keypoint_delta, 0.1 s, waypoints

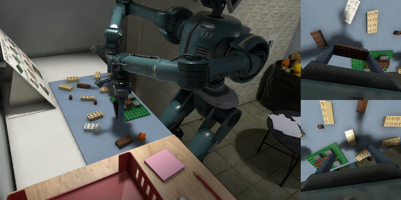R -136 551 1025, 0 100 -1, -31 1 95, 104. L -70 567 775, -1 100 -1, -26 0 97, 94. Base. Camera 659, 6 55 83, 99 -11 0

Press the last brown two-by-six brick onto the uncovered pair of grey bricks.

R440530579482501498518499506 L529500599496499490508501514 B500500500
